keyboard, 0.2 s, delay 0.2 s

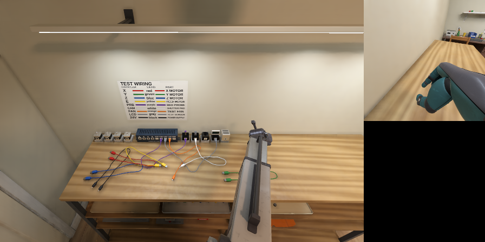R 509 766 746, -3 83 56, 100 1 4, 6, tips 15 29 122, 15 65 123, 6 36 86, -8 31 78, -18 32 70. Base. Camera 1704, 0 64 77, 100 0 0

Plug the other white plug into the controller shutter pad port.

> a36 f1 s10 q9 z2 thumb 1 -3 0 index 0 2 0
